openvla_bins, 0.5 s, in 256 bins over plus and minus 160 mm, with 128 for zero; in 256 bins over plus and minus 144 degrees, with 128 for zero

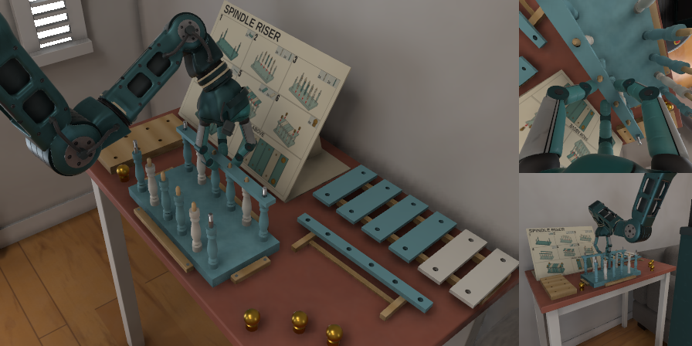R -66 -30 1059, -2 81 59, -93 -23 29, 30, tips 0 -23 153, 20 12 155, -20 12 151. Base. Camera 763, 1 -78 -62

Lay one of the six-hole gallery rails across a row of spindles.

128 128 128 128 128 128 57 128 125 129 134 132 130 125 129 129 128 128 128
